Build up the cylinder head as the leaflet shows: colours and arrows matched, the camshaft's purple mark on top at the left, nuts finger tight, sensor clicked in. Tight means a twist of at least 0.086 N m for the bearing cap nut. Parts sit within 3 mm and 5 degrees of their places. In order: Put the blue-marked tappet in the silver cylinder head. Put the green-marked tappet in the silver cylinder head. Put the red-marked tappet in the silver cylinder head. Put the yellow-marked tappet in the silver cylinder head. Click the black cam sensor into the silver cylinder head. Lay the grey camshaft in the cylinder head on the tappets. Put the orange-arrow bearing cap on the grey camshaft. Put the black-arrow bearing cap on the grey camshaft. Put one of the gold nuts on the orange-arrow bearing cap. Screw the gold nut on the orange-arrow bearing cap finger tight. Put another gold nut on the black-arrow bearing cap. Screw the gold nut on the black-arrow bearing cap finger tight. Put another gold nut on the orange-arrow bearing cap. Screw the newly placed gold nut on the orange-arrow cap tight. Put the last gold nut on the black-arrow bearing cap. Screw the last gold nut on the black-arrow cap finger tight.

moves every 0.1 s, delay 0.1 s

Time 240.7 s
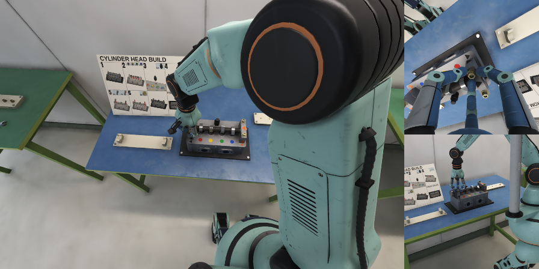C561 R491643335500600500446500584020t500482646i515509646m485509647e530523283

R500500500500441500500
R500500500500443500500
R500500500499443500500
R500500500499442500500
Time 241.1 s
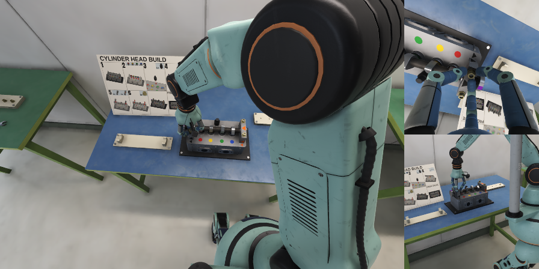C560 R491643335500600500401500512020t500482646i515509646m485509647e530523283

R500500500500441501500
R500500500500442501500
R500500500500443500500
R500500500499442500500
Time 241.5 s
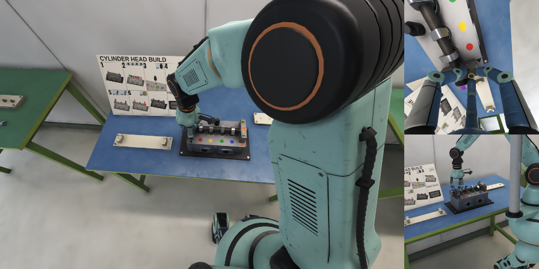C561 R491643335500600500435500424020t500482646i515509646m485509647e530523283

R500500500499442500500
R500500500500442501500
R500500500500442501500
R500500500500447500500
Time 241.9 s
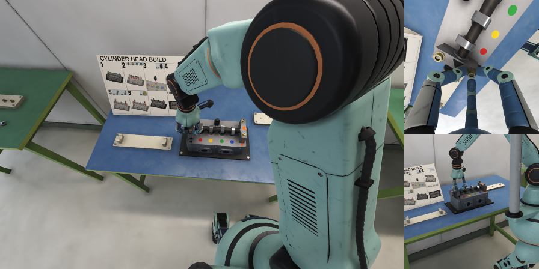C561 R491643335500600500517500401020t500482646i515509646m485509647e530523283

R500500500500466500500
hold
hold
hold
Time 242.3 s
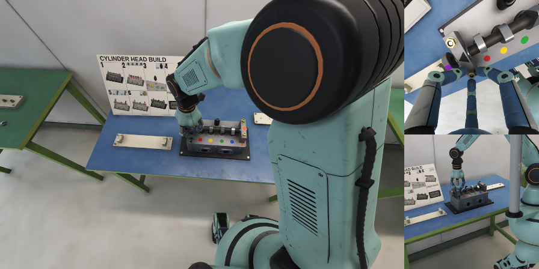C561 R491643335500600500545500411020t500482646i515509646m485509647e530523283

Rt500504500i497498500m504498500
hold
Rt500504500i497498500m504497500
Rt500504500i497498500m504497500
Rt500504500i497498500m504497500
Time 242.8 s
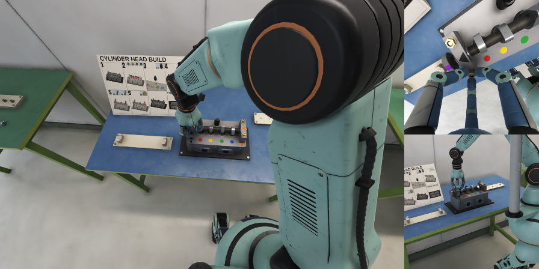C561 R491643335500600500545500411012t500486646i513507646m488507647e530523283

Rt500500499i500500501m501500499
Rt500507496i491495494m511494493
Rt500515491i481489487m520489486
Rt500520488i475486481m525485481
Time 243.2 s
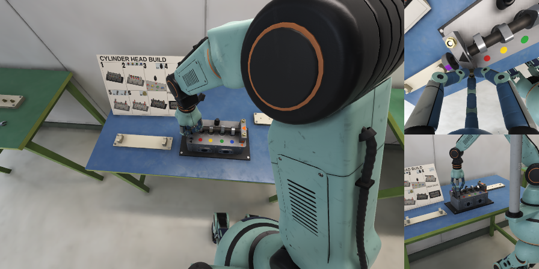C561 R491643335500600500545500411008t500488646i511506646m490506646e530523283

hold
R500500500500504500500t500516491i479488486m521487485
R500499500500512500500t500513494i484491490m517490489
R500499500500527500500
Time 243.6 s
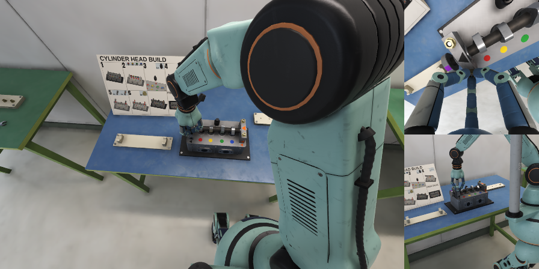C561 R491643335500600500537500407007t500488645i511506645m491505646e530524283

R500500500500543500500t500513493i483491489
R500500500500554499500t500514492i482490488m518489487
R500500500500558499500t500516491i479489486m520487485
R500500500501557499500t500518489i477488484m523486483
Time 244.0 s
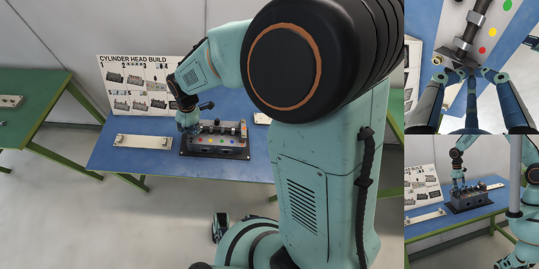C561 R491643335500600500465500406007t500488646i511506645m491505646e530524283

R501500500501558500500t500519489i476487483m523485482
R500500500500558500500
R500499500500557500500
R500500499500558499500
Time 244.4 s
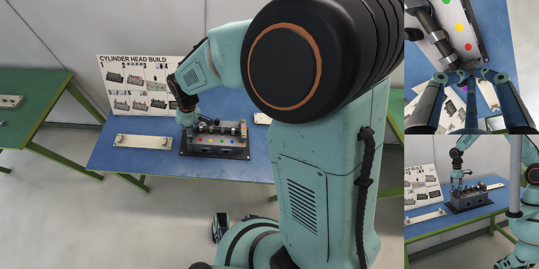C561 R491643335500600500406500467007t500488646i510506645m490505646e530524283

R500500499500557499500
R500499499500557500500
R500499499501558500500
R500500499501558499500
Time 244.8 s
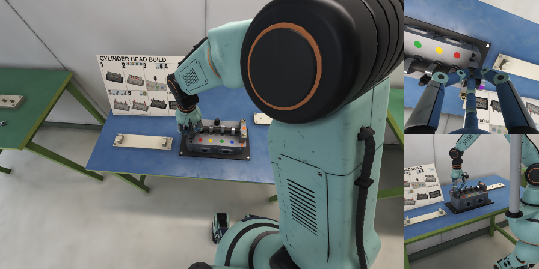C561 R491643335500600500409500541007t500488646i509506645m490505646e530524283

R500500499500558499500i478486483m525487482
R500499499500558500500
R500499499500557500500
R500500499501558500500
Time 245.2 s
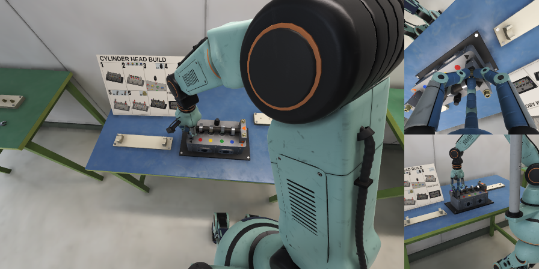C561 R491643335500600500472500596007t500488646i510506645m490505646e530524283

R500500499501558500500
R499499499500558500500
R499499500500558500500
R499500500500554499500
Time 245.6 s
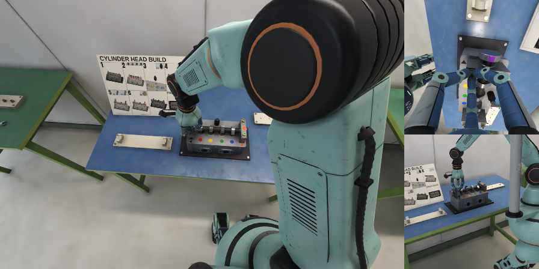C561 R491643335500600500556500583007t500489645i510506645m490506646e530524283

R499500500501546499500
R500499500501538500500
R500499500500529500500
R499500500500523500500t500516491i480488486m521486485
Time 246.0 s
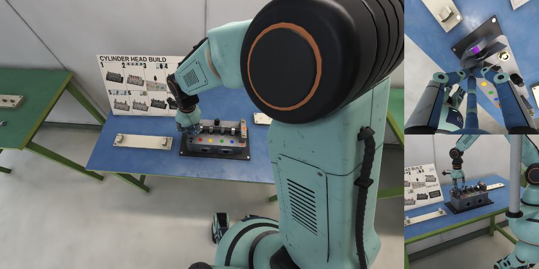C561 R491643335500600500595500532007t500489646i511505645m491506646e530524283

R499500500501519500500t500513493i484491489m516488488
R500499500501515500500i482491488m517487487
R500499500500512500500t500516491i479490486m519485485
R499500501500510500500t500518489i476489483m521484483
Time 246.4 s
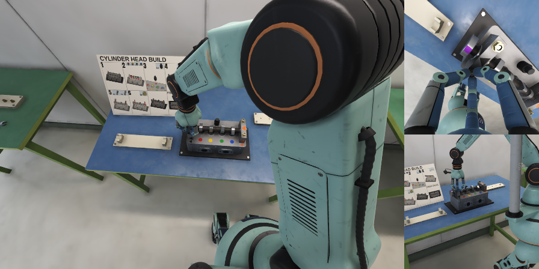C561 R491643335500600500600500504007t500488646i512505646m492507646e530524283

R500500501500509500500t500519489i474488482m522483482
R500499501500508500500
R500499501500507500500i474489482
R500500501500507500500
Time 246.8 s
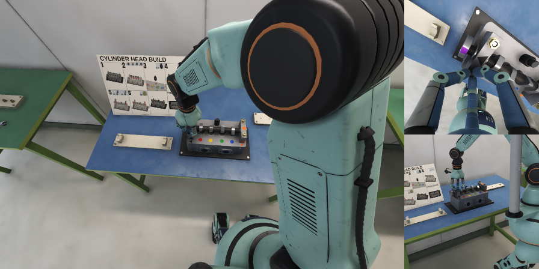C560 R491643335500600500600500493007t500489645i512505645m492507646e530524283

R500499501500507500500m521482482
R500499501500506500500
R500500501500506500500
R500500501500506500500
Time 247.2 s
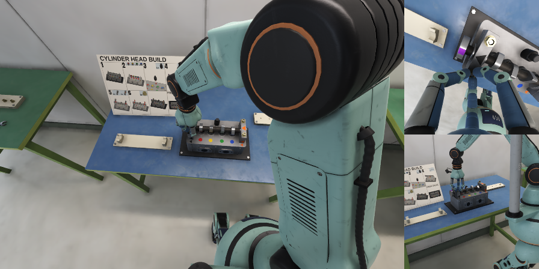C560 R491643335500600500598500482007t500489645i512504645m492507646e530524283

R500499501500505500500i473491482m520480482
R500499501501504500500
hold
hold
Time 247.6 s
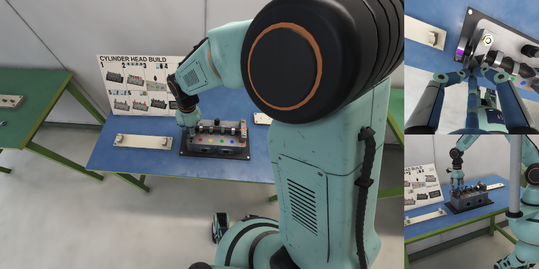C560 R491643335500600500597500476007t500489646i512505645m492507646e530524283

Rt500514492i480492488m516484488
R500498501t500505498i492498497m506494497
R500494501t500499500i501501500m499500500
R500490501t500497500i502502500m497501500
R500492500t500495499i504502499m496502499
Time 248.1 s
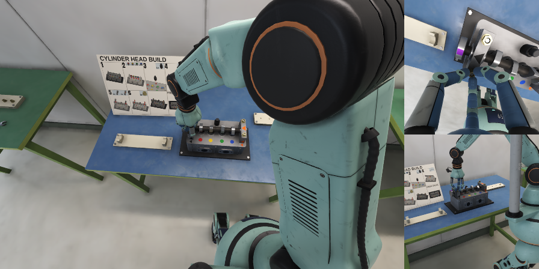C561 R491642335500600500597500476010t500487646i512505646m490508647e530523283

Rt500494500i504503500m493503500
Rt500496501i503503501
Rt500498501
Rt500499501i501502501
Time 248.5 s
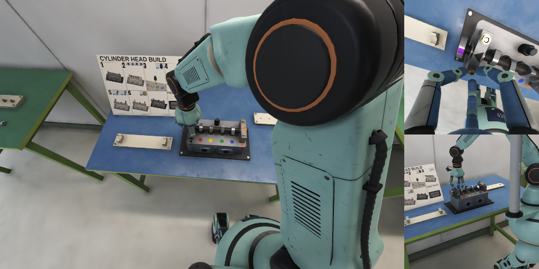C561 R491641335500600500597500476022t500481647i517509646m484511646e531522282

Rt500499500m499500500
Rm499499500
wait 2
R500486500502499501500t500488500i511506500m489506500
R500472500505498503500t500482500i516509500m484509500
R501463498512496507500i514508500
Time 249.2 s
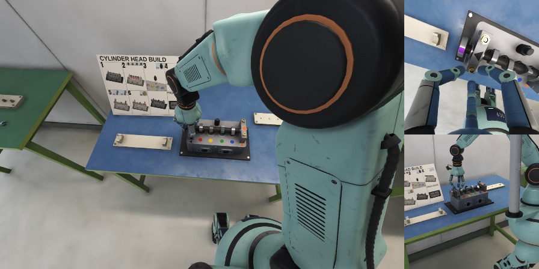C561 R491635335498600504597503478043t500470647i525514647m475514646e533519278

R502460498518493510500
R502458498520492511500
R501459498521492510500
R500462499522493510500
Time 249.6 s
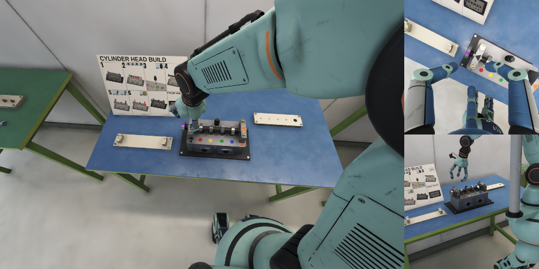C560 R491617335481593531597523493060t500462646i533519647m467519646e545508260

R500466499521493509500
R501480499512496505500
R500493499504499502500
hold
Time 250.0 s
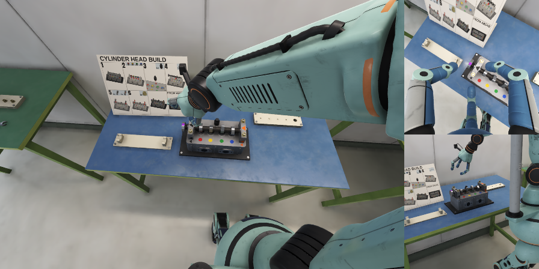C560 R491607335470583548595532504060t500462646i533519647m467519646e552505250

hold
hold
hold
hold
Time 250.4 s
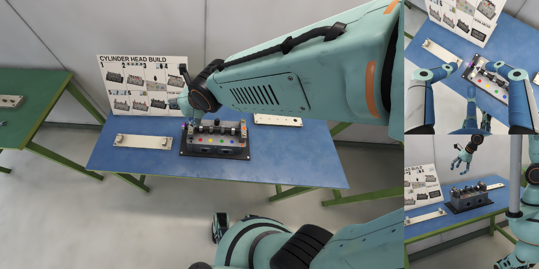C560 R491607335470583547595532504060t500462646i533519647m467519646e552505250

hold
hold
hold
hold
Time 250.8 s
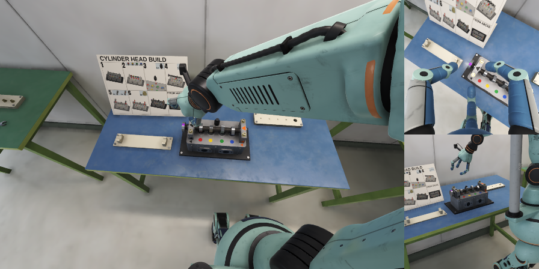C561 R491607335470583547595532504060t500462646i533519647m467519646e552505250

hold
hold
hold
hold
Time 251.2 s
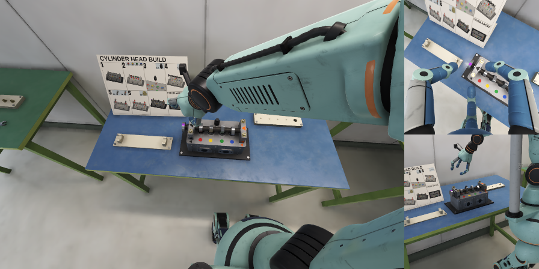C561 R491607335470583547595532504060t500462646i533519647m467519646e552505250

done
